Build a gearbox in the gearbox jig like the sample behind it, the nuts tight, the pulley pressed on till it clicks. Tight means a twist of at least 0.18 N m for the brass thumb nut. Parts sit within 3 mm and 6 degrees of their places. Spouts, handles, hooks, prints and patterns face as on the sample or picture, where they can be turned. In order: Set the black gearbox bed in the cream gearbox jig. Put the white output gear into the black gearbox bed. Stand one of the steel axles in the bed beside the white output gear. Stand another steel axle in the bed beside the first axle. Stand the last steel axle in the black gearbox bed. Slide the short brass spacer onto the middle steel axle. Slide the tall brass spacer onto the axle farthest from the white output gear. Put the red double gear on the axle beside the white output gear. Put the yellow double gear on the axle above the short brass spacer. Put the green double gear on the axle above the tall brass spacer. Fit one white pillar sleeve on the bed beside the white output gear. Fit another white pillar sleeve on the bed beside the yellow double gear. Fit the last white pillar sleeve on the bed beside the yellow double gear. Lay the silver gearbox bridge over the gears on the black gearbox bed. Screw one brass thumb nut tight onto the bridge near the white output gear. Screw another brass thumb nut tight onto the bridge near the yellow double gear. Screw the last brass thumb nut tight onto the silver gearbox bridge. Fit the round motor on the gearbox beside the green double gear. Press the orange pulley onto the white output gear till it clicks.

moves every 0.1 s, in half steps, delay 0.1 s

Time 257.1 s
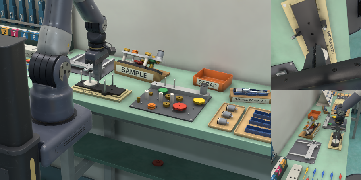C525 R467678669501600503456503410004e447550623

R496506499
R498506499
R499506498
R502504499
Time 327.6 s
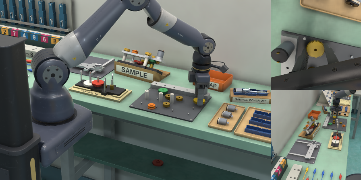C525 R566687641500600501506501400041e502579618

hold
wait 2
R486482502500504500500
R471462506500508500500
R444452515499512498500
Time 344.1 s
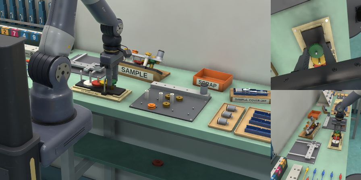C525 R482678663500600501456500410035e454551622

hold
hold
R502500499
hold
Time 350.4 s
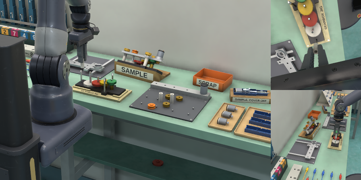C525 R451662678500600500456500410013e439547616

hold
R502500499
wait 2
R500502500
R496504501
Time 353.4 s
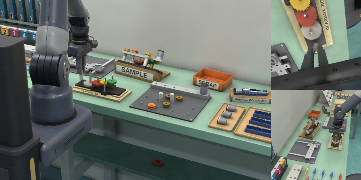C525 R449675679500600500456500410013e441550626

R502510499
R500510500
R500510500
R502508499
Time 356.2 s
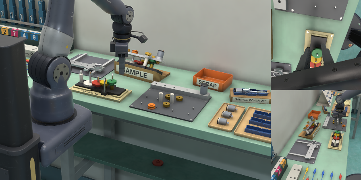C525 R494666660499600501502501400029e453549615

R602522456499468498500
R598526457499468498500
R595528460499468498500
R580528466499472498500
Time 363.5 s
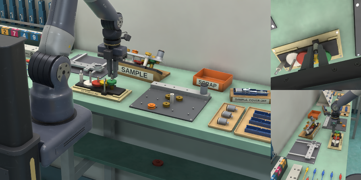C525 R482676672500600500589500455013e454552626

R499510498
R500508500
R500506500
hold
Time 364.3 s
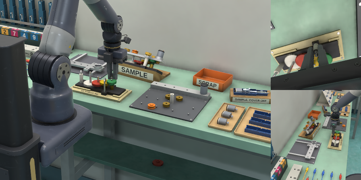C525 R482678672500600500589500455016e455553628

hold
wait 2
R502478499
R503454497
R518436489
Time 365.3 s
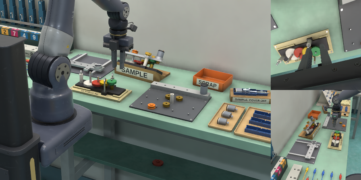C525 R490664668499600501589501455022e452549618

R588506451
R589514453
R591518453
R589522453
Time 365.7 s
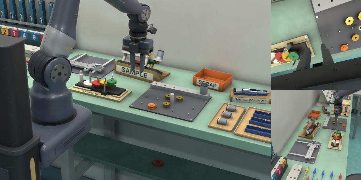C525 R509664659499600501589502455028e460551616

R587526454
R587532454
R581534455
R565532464
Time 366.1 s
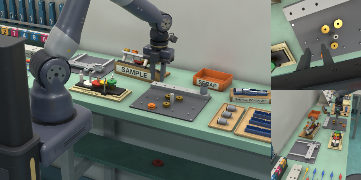C525 R529669649499600501589501455028e473556616

R549530474
R527522486
R511514493
R503506497
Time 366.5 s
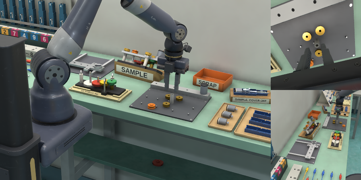C525 R540676643499600501589501455028e483561616

hold
hold
hold
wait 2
R496500501
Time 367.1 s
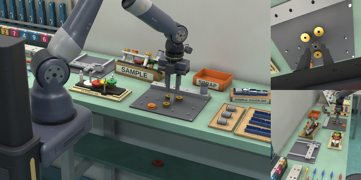C525 R541677643500600501589501455028e484562616

hold
hold
hold
R499506498
R499514498
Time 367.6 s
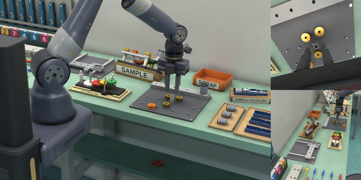C525 R540677643500600501589501455028e484562617

R499522498
R498524499
R498516501
R500508500
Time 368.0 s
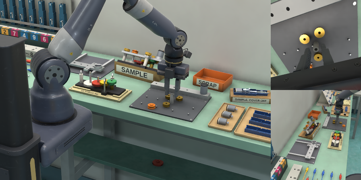C525 R540682643499600501589501455028e486564617

hold
hold
R499498498499500498472
hold
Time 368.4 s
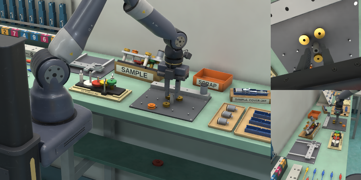C525 R540682643500600501589501455027e486564618

R498498501
hold
hold
hold
R498476499
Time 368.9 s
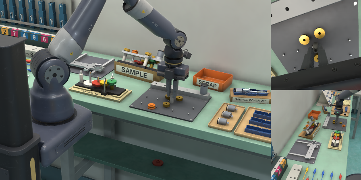C525 R540682643500600501589500455013e486564618

R488454501
R455446510
R420450520
R403456524
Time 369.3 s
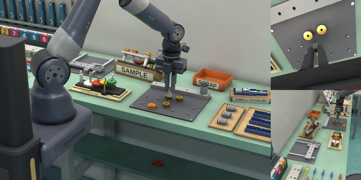C525 R536675644500600501589500455013e480559616

R395462526
R395468526
R395472524
R395474526
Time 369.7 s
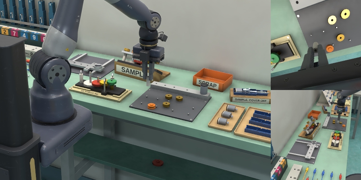C525 R514666649501600500589499455013e462551614

R395478526
R393480527
R395484526
R413492522
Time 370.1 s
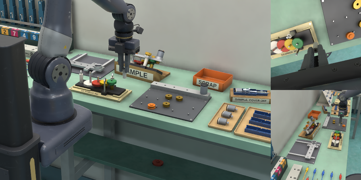C525 R491661655501600500589499455013e448547609

R434500516
R459506511
R479510506
hold
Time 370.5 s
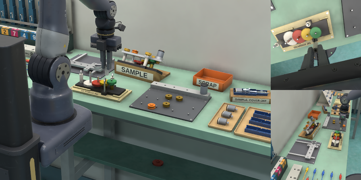C525 R476661658500600500589500455013e442546606

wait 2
R500500500
hold
R499502496
R498502492
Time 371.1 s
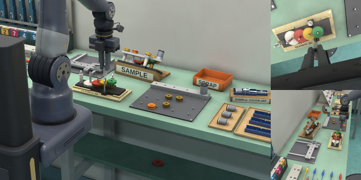C525 R475662659500600500589500455013e442546606

R495506491
R496508493
R499508496
R501508498
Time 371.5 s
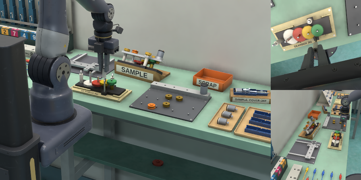C525 R474663657500600500589500455013e442546606

R499508498
R500506500
R500508500
R502510499
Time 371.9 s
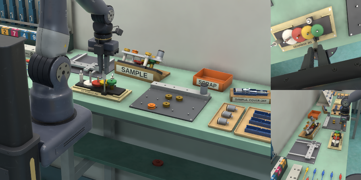C525 R474665657500600500589500455013e443546607

R500510500
R499510498
R499512498
R500512500
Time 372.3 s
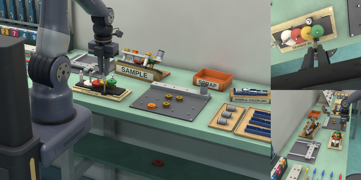C525 R474667657500600500589500455013e444546609

R500510500
R500510500
R500512500
R500512500
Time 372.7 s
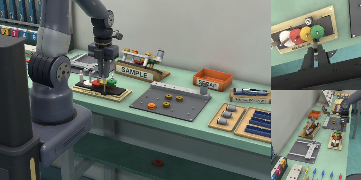C525 R474670657500600500589500455013e445547611

R500510500
R500510500
R500512500
R500512500
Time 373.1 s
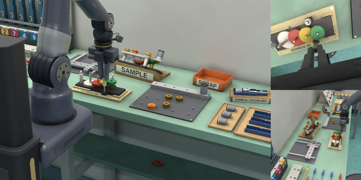C525 R474672657500600500589500455013e446547613

R500510500
R500510500
R500512500
R500512500
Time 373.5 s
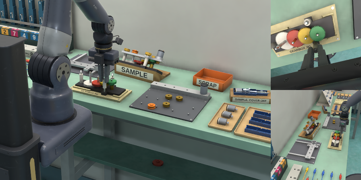C525 R475675657500600500589500455013e448548615

R500512500
R500510500
R500510500501498502500
R500508500
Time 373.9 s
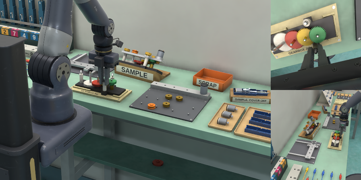C525 R475677657500600500589500455013e449549617

R500506500500500500500
hold
hold
R500502500500500500510
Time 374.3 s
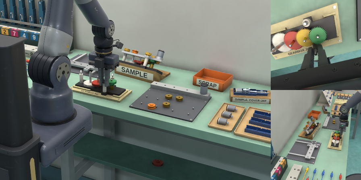C525 R475678657500600500590500456013e450549618

hold
hold
R499498498
hold
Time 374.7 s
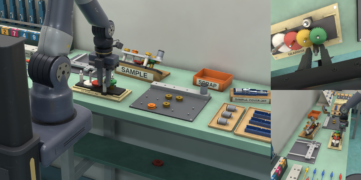C525 R475679657500600500590500456023e450549619

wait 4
R502500499
hold
hold
hold
R501480498
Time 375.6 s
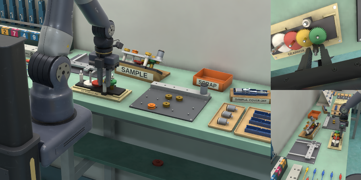C525 R475679657500600500590500456023e450549618

R500458500
R494442516
R485444537500504500500
R476464563500518500500
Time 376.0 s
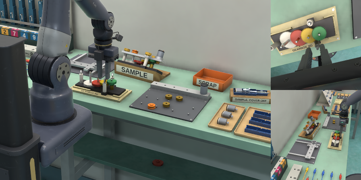C525 R474669659500600500590500455023e446547613

R468490581500534500500
R466508590500550500500
R466512590500560500529
R464514590502568501500
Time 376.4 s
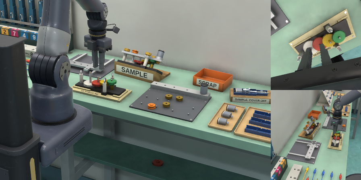C525 R467667677500600500573500431023e445549619

R466514588502568501500
R466516588502568499500
R466518590502568499500
R468520588502568501500
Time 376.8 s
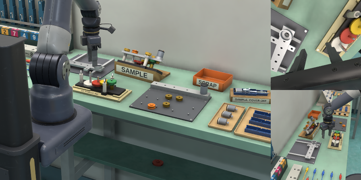C525 R459671696500600500531500405052e445554634

R466522588502568501500
R465524586500568500500
R469526583500566500500
R473528569502556499500
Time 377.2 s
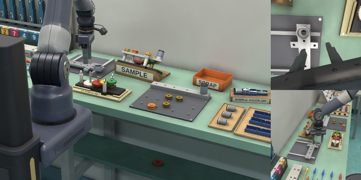C525 R451676716500600499480499402052e443563649

R480524549502542499500
R489518528502524501500
R497512511
R501504502
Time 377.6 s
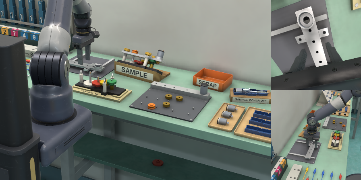C525 R447681726500600500455500410052e441571659

hold
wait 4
R501498496
hold
hold
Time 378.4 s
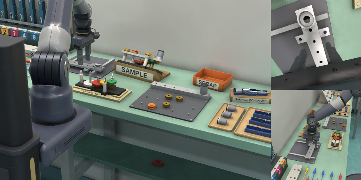C525 R447681726499600500456500410052e441571659

hold
R501506498
R501512498
R501518498
R499520498
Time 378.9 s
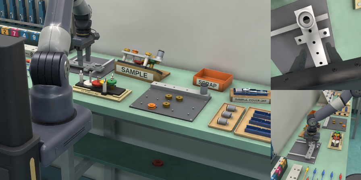C525 R447683726499600500456500410052e442572659

R499514498
R501506498
hold
hold
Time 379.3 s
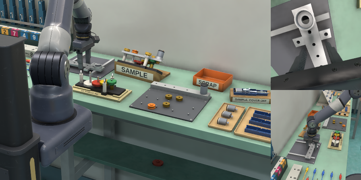C525 R447686726499600500456500410052e442573661

R499498498500500500460
R499498498500500500460
R499498498500500500460
R501498498500500500461
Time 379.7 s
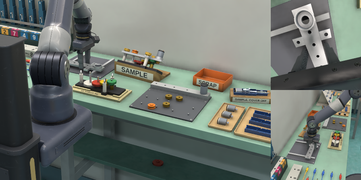C525 R447686726500600500456500410039e442573661

hold
hold
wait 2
R505482486
R511464470
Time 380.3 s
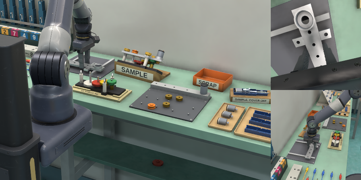C525 R447686726499600500456500410036e442573661

R521452447
R530450426
R535454414
R536460411
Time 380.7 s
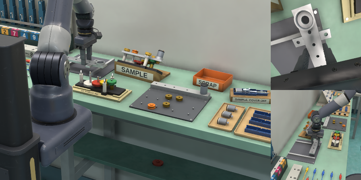C525 R451678715500600500456500410036e443564651

R537466409
R537468407
R538472405
R539476407
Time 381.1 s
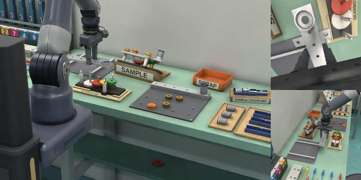C525 R459670696499600501456500410036e445555635

R537482407
R537488409
R531498423
R524508442
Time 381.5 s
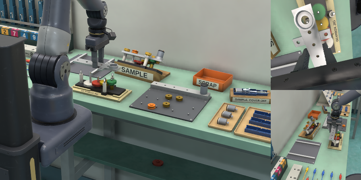C525 R468666676499600501456500410036e445549620

R513514465
R507512488
R503508495
hold
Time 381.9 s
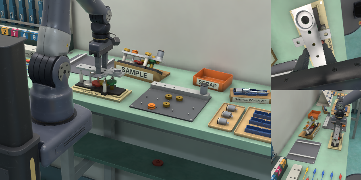C525 R471669668500600500456500410036e446548617

hold
R500498500
hold
hold
R500500500
hold
R500500500
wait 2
R500500500
R499502498
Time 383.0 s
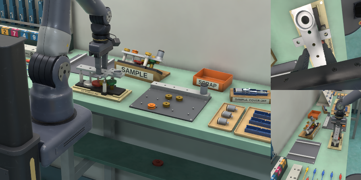C525 R471669668500600500456500410036e446548617

R499504498
R499506498
R500506500
R500506500
